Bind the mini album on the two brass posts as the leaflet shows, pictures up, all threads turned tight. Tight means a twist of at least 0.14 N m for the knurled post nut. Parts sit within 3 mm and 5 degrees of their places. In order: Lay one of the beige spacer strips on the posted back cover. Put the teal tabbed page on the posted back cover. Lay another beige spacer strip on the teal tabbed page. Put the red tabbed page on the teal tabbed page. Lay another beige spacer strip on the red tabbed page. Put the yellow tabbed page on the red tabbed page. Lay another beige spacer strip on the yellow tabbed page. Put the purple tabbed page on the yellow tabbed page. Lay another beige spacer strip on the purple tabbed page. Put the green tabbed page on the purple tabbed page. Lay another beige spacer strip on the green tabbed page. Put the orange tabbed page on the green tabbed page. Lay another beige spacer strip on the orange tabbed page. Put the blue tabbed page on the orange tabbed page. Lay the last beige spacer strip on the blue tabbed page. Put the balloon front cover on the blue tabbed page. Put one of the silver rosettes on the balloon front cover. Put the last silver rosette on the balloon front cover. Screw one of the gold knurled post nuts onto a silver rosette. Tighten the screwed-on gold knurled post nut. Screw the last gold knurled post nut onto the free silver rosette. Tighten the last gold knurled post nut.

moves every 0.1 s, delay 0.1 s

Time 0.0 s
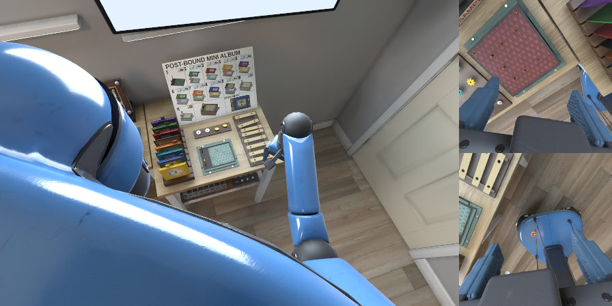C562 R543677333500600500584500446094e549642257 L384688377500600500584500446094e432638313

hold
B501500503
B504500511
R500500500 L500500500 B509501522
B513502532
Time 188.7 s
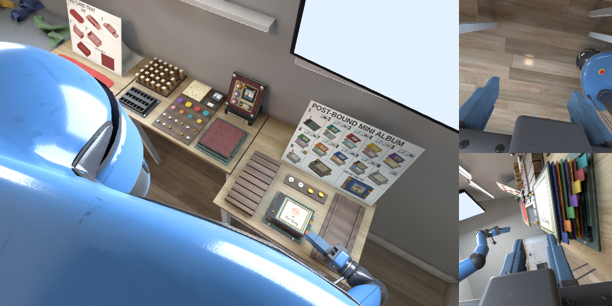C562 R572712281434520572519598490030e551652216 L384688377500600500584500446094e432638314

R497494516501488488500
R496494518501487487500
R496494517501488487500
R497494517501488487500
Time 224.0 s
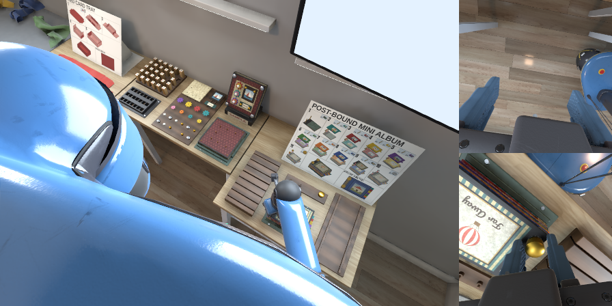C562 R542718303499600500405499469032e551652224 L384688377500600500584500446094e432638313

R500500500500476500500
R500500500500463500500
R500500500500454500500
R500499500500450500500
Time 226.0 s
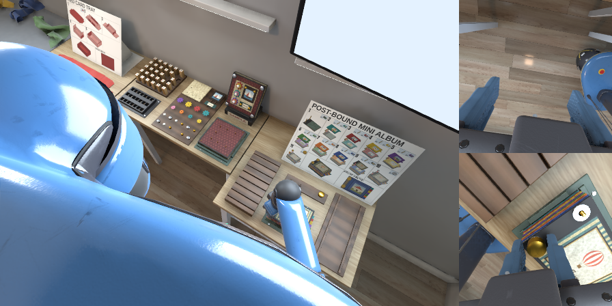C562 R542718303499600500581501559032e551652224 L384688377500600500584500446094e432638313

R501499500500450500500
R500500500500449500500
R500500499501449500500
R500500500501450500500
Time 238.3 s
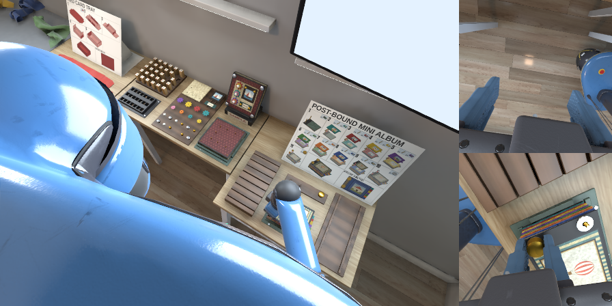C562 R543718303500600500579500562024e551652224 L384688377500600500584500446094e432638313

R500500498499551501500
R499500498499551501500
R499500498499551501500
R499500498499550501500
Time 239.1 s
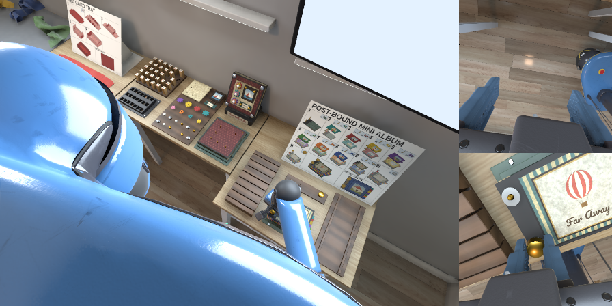C562 R543718303500600500563500422024e551652224 L384688377500600500584500446094e432638313

R498500499500550500500
R498500499500551501500
R498500499499551501500
R498500499499550500500
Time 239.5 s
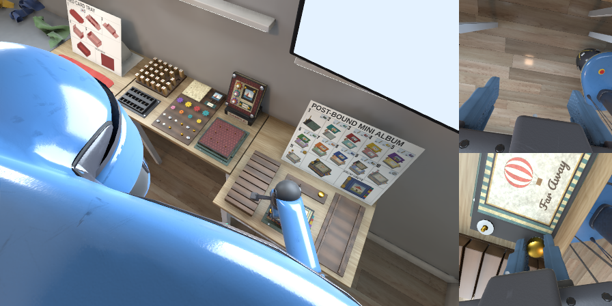C562 R543718303500600500490500400024e551652224 L384688377500600500584500446094e431638313

R498500499500550500500
R498499500500551501500
R498499500500549501500
R498499500500541500500
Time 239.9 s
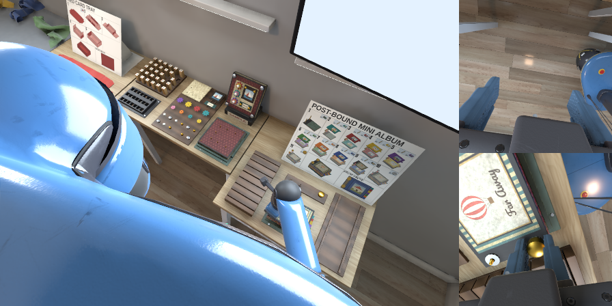C562 R543718303500600500430500429024e551652224 L384688377500600500584500446094e432638313

R499499500500531500500
R499499500500517501500
hold
hold
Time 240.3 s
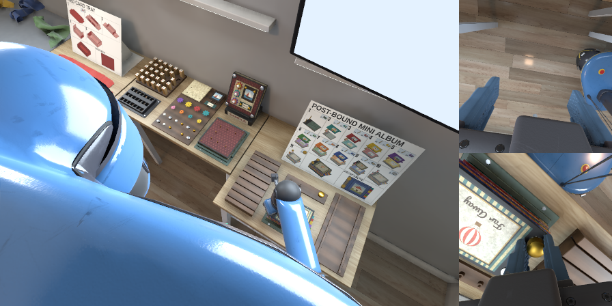C562 R543718303500600500405500469024e551652224 L384688377500600500584500446094e432638313

R499499500500500500510
R499499500500500500508
hold
hold
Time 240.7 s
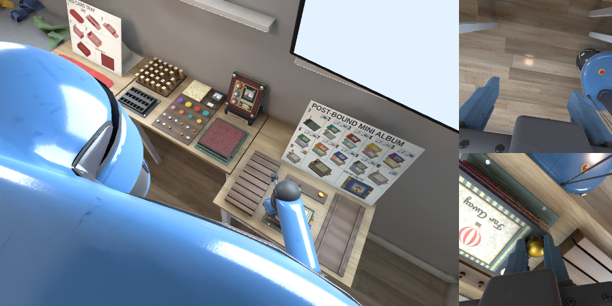C562 R542718303500600500405500469025e551652224 L384688377500600500584500446094e431638313

hold
hold
R501500500500498500500
R501501500500491500500
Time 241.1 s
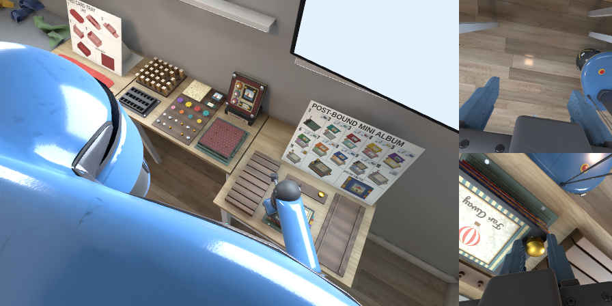C562 R542718303500600500405500469032e551652224 L384688377500600500584500446094e432638314

R500501500500482500500
R500500500500467500500
R500500500500454500500
R500500500500448500500
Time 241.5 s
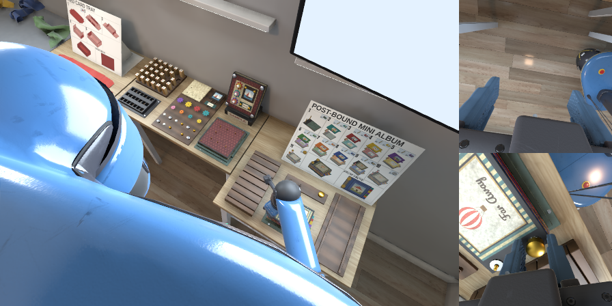C562 R542718303500600500424500435032e551652224 L384688377500600500584500446094e432638314

R500500500500447501500
R500500499500447501500
R500500499500447500500
R500500500501447500500
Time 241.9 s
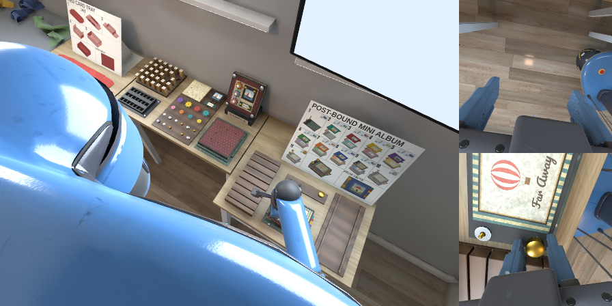C562 R542719303499600499495499400032e551652224 L384688377500600500584500446094e432638313

R500499500501447500500
R500499500500447500500
R500500500500446500500
R500500500500447500500
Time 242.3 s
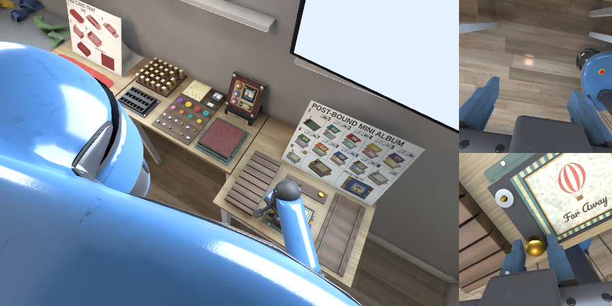C562 R542718303499600500569500428032e551652224 L384688377500600500584500446094e432638314

R500500500500447500500
R500500500500447500500
R500500500500447500500
R500499500500447500500
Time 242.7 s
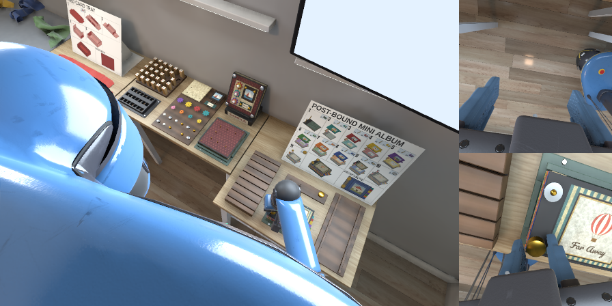C562 R542719303500600499600500501032e551652224 L384688377500600500584500446094e432638314

R500499499501447501500
R500500499501447501500
R501500500500446500500
R500500500500447499500
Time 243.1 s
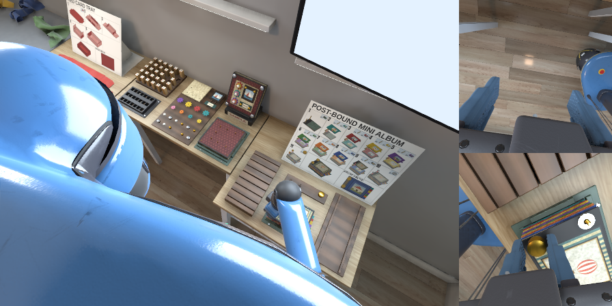C562 R542719303499600500568501574032e551652224 L384688377500600500584500446094e432638314

R500500500501447500500
R500500500501447500500
R500499500500447500500
R500499500500447500500
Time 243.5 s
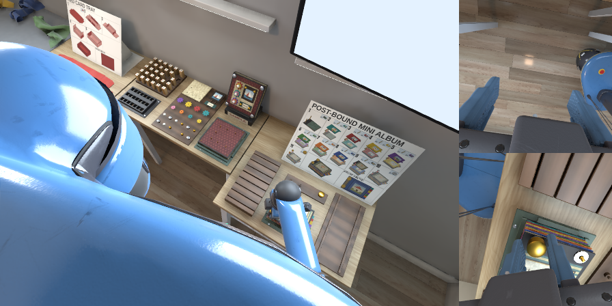C562 R542719303500600500493500600032e551652224 L384688377500600500584500446094e432638314

R500500500500447500500
R500500500500447500500
R500500500501446501500
R500500500501446501500
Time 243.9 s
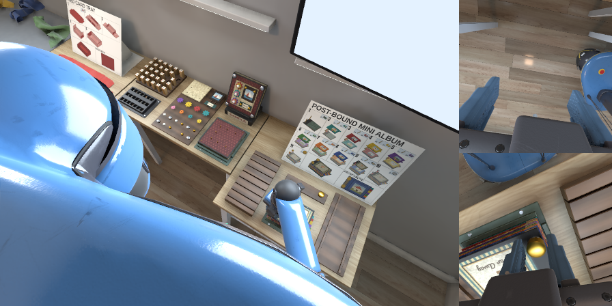C562 R542718303500600499423500563032e551652224 L384688377500600500584500446094e432638314

R500500499500451500500
R500499500500470500500
R500499500500489500500
hold
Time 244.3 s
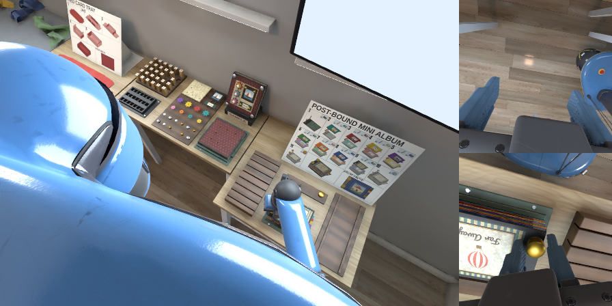C562 R542718303499600499401499510032e551652224 L384688377500600500584500446094e432638314

hold
R500500500500501500469
hold
hold
hold
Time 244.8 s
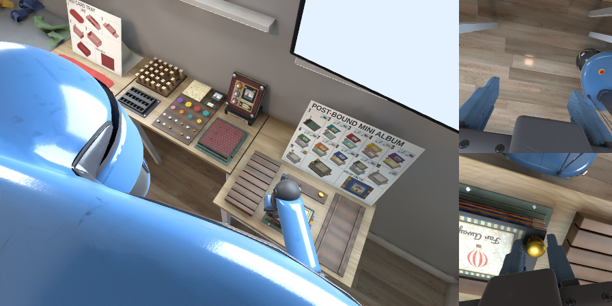C562 R542718303499600499401499510029e551652224 L384688377500600500584500446094e432638314

hold
hold
R500500500500502500500
R500500500500512500500
R500500500500524500500
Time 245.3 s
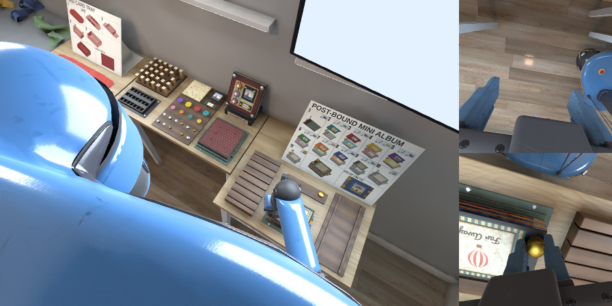C562 R542718303499600499401499512024e551652224 L384688377500600500584500446094e432638314

R500500500500536500500
R500500500500546500500
R500500499500550500500
R500500499499551500500
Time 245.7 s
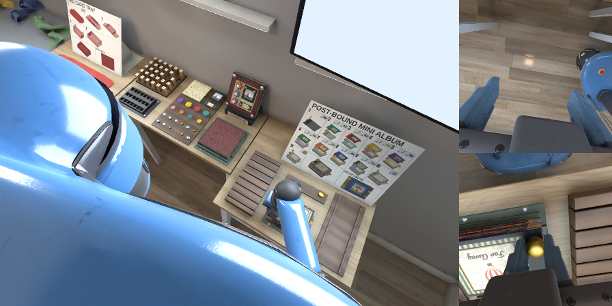C562 R542718303499600500420499560024e551652224 L384688377500600500584500446094e432638314

R501500499499551500500
R501500499499551499500
R501500499499550499500
R500500499499550500500
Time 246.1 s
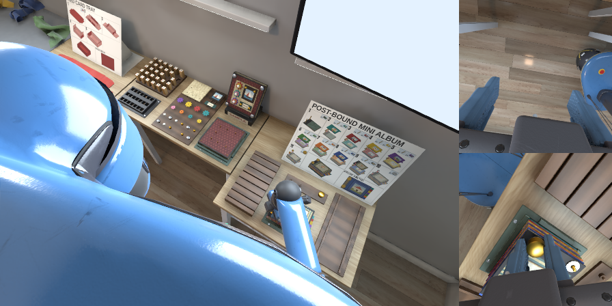C562 R543718303499600500485500599024e551652224 L384688377500600500584500446094e432638313

R500500499499551500500
R500500499499551500500
R500500499499551500500
R500500499499551500500
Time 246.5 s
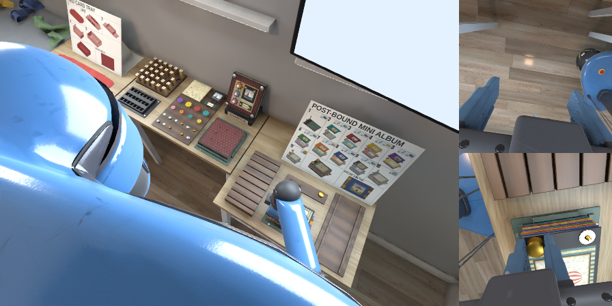C562 R542718303500600501558500581024e551652224 L384688377500600500584500446094e432638313

R500500499499550501500
R500500499499550501500
R500500498499551501500
R500500498499551501500
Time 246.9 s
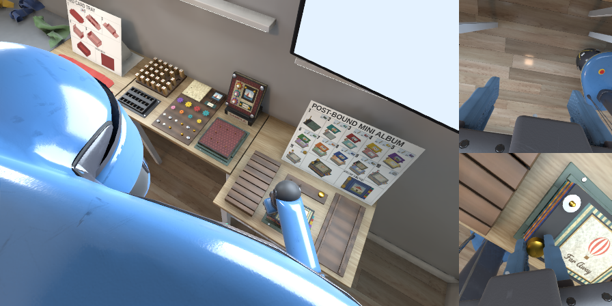C562 R543719303500600500598500517024e551652224 L384688377500600500584500446094e432638313

R499500498499551501500
R499500498499551501500
R499500499499550501500
R499500499499551501500
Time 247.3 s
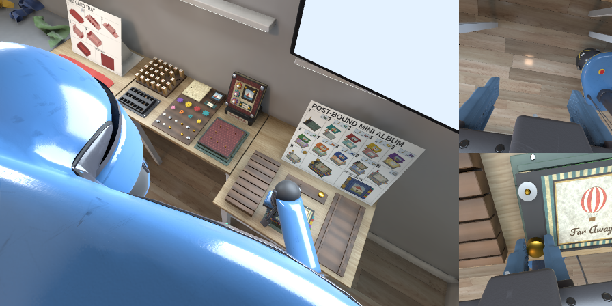C562 R543719303500600500582500443024e551652224 L384688377500600500584500446094e432638313

R499499499500551500500
R499499499500551500500
R499499499499551501500
R499499499499550501500
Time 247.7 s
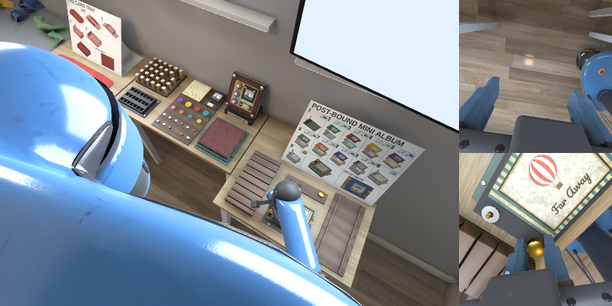C562 R543719303500600500518500402024e551652224 L384688377500600500584500446094e432638313

R499499499500550500500
R499499499499551500500
R499499499499551500500
R499499500499549500500
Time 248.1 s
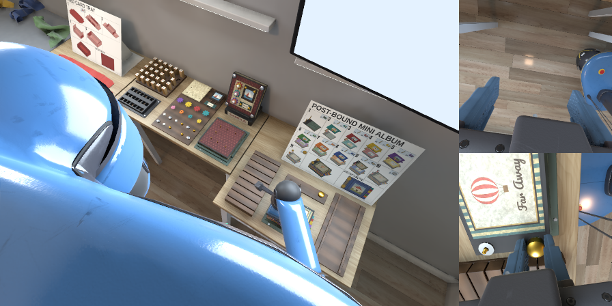C562 R543719303499600500444500417024e551652224 L384688377500600500584500446094e432638313

R499499500499541500500
R499499500500531500500
R499499500500517500500
hold
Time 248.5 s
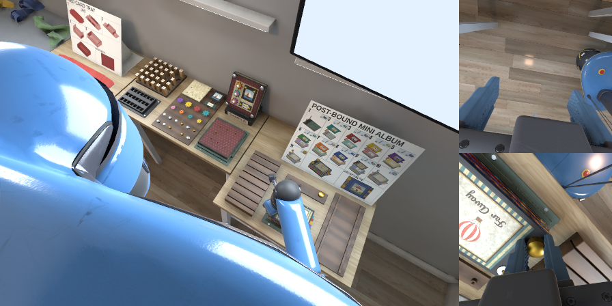C562 R543719303500600500406500465024e551652224 L384688377500600500584500446094e432638314

hold
R499499500500500501510
R499499500500500501507
R500499500500500500500
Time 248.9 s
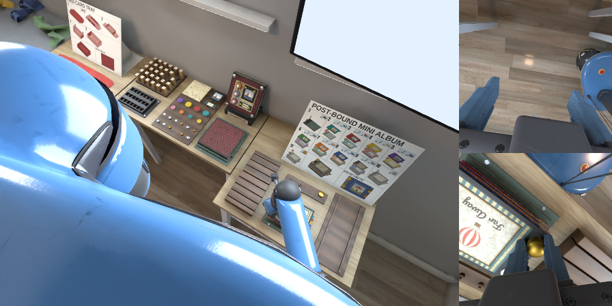C562 R542719303499600500405499470024e551652224 L384688377500600500584500446094e432638313

hold
hold
hold
R500500499500498500500
R500501499500492500500
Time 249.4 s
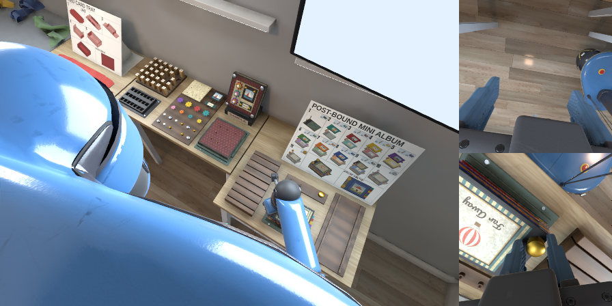C562 R543718303500600500405499470031e551652224 L384688377500600500584500446094e432638314

R500501500500482500500
R500500500500467500500
R500499500500454500500
R500500500500448501500
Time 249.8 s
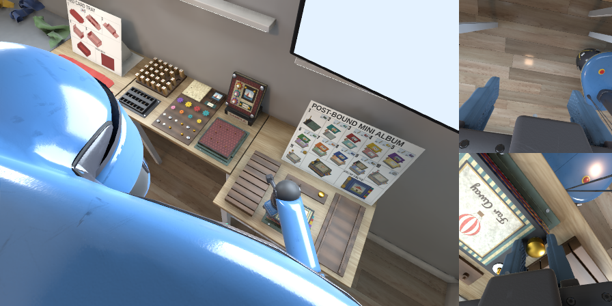C562 R542719303500600500418499443031e551652224 L384688377500600500584500446094e432638314

R500500500501446501500
R500500500501447500500
R500500500500447500500
R500499500500447500500
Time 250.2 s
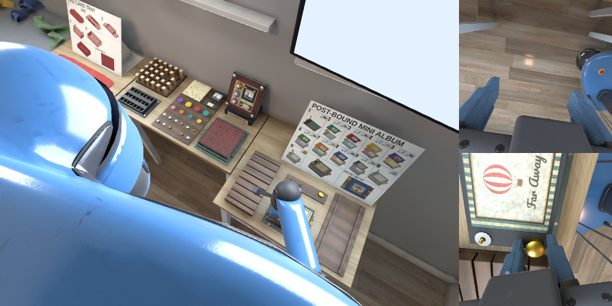C562 R542719303499600500484500401031e551652224 L384688377500600500584500446094e432638314

R500499500500447500500
R500500499500446500500
R500500500501446500500
R500500500501447500500
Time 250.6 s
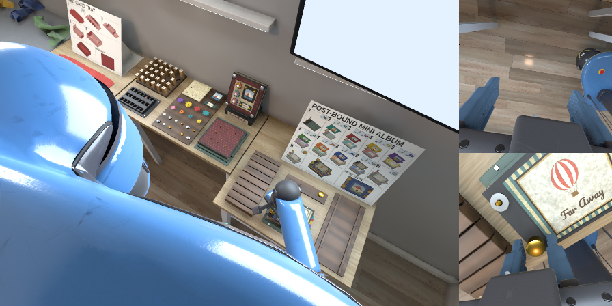C562 R542719303500600499561500421031e551652224 L384688377500600500584500446094e432638313

R500500500500447500500
R500500500500447500500
R500500500500447500500
R500500499500447500500
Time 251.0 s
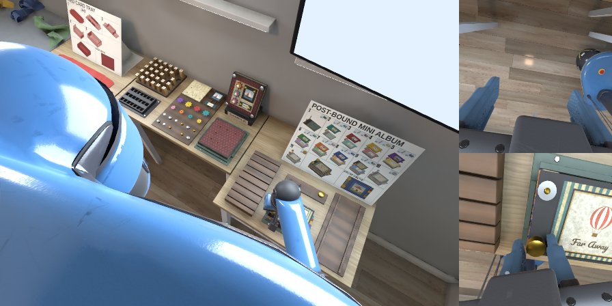C562 R542719303500600500600500490031e551652224 L384688377500600500584500446094e432638314

R500499500500447500500
R500499500500447500500
R500500500500446500500
R500500499500447500500
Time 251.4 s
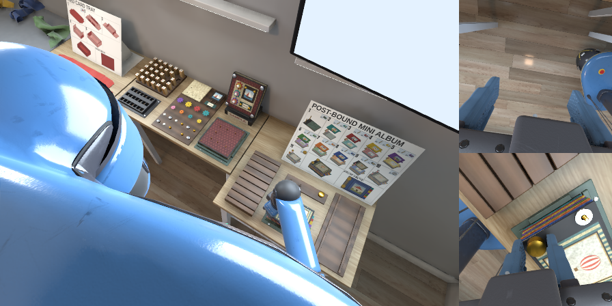C562 R542719303500600500575501566031e551652224 L384688377500600500584500446094e432638314

R500500500501447501500
R500500500501446501500
R501499500500447500500
R501499500500447499500
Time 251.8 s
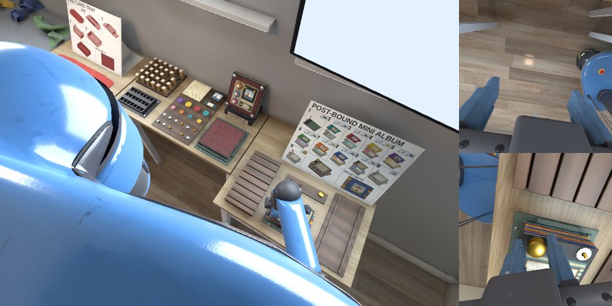C562 R542719303499600500503500600031e551652224 L384688377500600500584500446094e432638314

R500500500501447500500
R500500499501447500500
R500500500500447500500
R500500500500447500500
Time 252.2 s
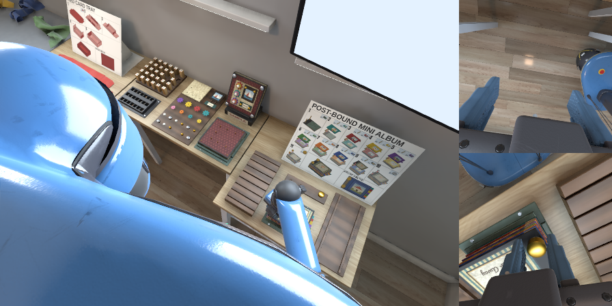C562 R543719303500600500429500571031e551652224 L384688377500600500584500446094e432638313

R500500500500450500500
R500500500500469500500
hold
hold
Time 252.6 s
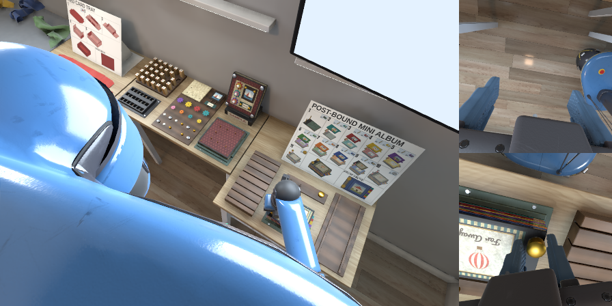C562 R543719303500600499401500511031e551652224 L384688377500600500584500446094e432638314

hold
R500499499500500500469
hold
R500500500
hold
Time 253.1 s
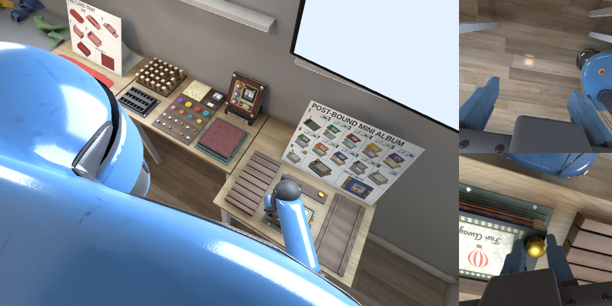C562 R542719303500600499401500510025e551652224 L384688377500600500584500446094e432638314

hold
hold
R500500500500507500500
R500500500500519500500
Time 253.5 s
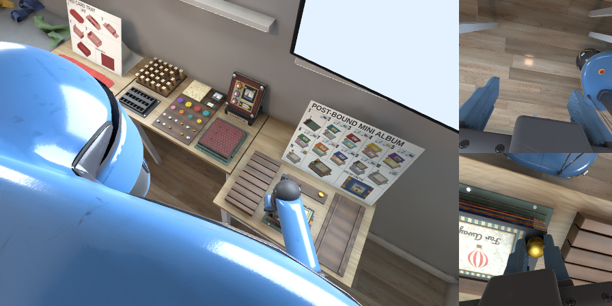C562 R543719303500600499401500512024e551652224 L384688377500600500584500446094e432638314

R500500500500532500500
R500500500500544500500
R500500500500551500500
R501500500500553500500
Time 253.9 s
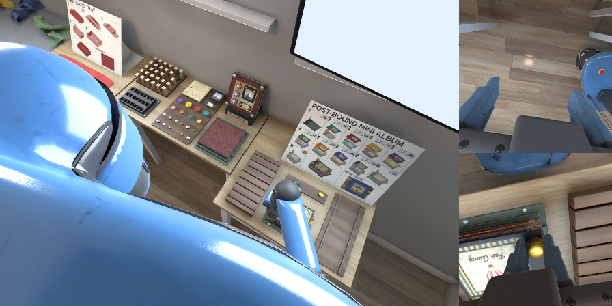C562 R542719303499600500416500554024e551652224 L384688377500600500584500446094e432638314

R501500500500553500500
R501500500499554500500
R500500499499554500500
R500500499500554500500
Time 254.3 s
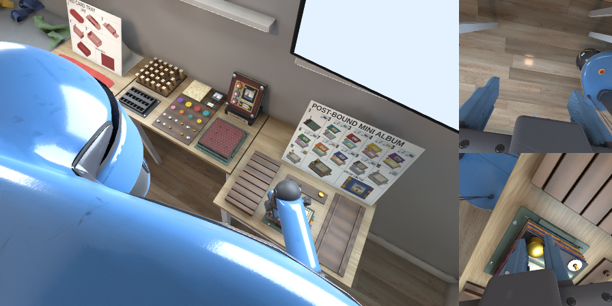C562 R543719303499600500492500600024e551652224 L384688377500600500584500446094e432638313

R500500499499553500500
R500500499499553500500
R500500499499554500500
R500500499499554500500
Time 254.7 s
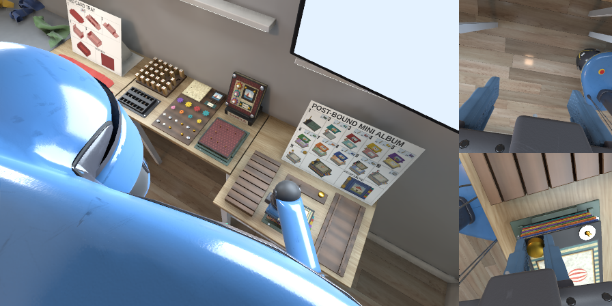C562 R542719303500600500567500574024e551652224 L384688377500600500584500446094e432638313

R500500498499554500500
R500500498499554501500
R499500499499549501500
R499500500499540500500
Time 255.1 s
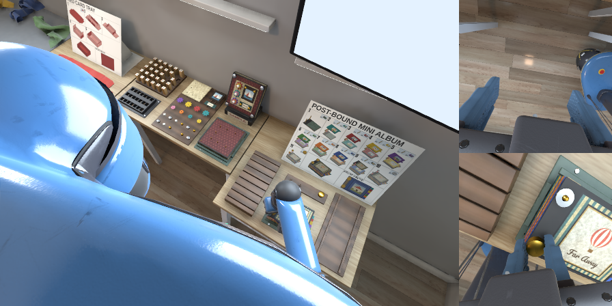C562 R543719303499600500600501503025e551652224 L384688377500600500584500446094e432638313

R499500500500526500500
R499500500500512500500
hold
hold
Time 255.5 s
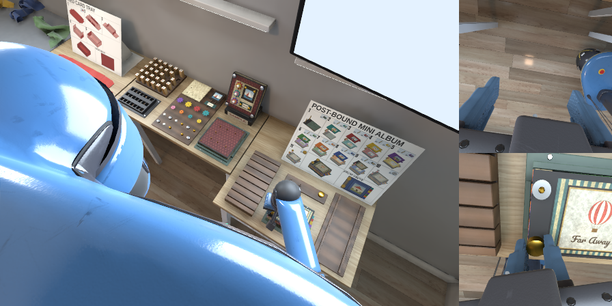C562 R542719303500600499596500472024e551652224 L384688377500600500584500446094e432638314

R499499500500500500510
hold
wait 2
R500500500
hold
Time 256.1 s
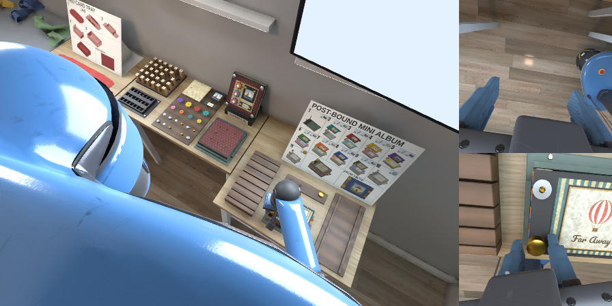C562 R542719303500600499596500472034e551652224 L384688377500600500584500446094e432638313

R500498500
R500492500
R502486500
R509483503500494500500
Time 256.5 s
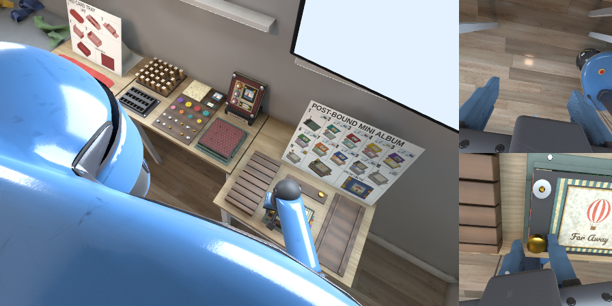C562 R542716303500600500596500472034e551652224 L384688377500600500584500446094e432638313

R518484507500488500500
R524490509500485500500
R527496510500482500500
R528500511500481500500
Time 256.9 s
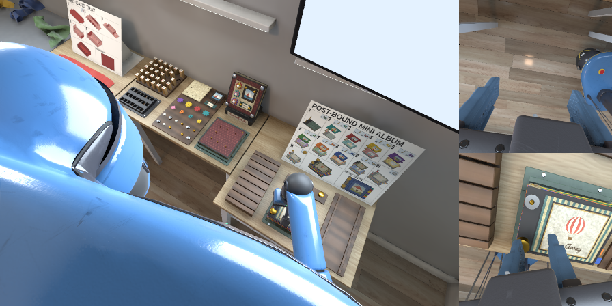C562 R551711306499600500600501490034e552652226 L384688377500600500584500446094e432638314

R528501511500481500500
R528503510500481500500
R528504511501481500500
R528505511501482499500
